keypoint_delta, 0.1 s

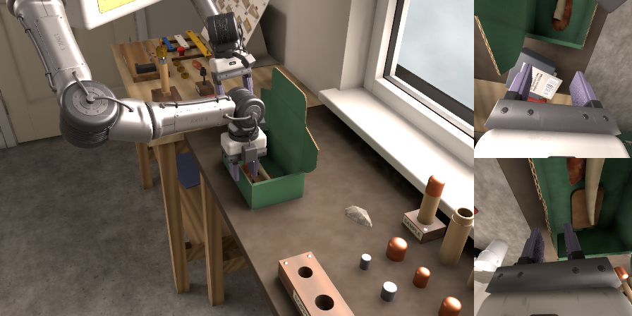R 9 662 884, 0 100 0, 94 0 35, 36. L -10 569 1099, 17 95 -25, -93 7 -37, 65. Base. Camera 738, -1 58 82, 100 1 0

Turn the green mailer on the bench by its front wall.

R500510500500500500500500500 L500500500 B500500500
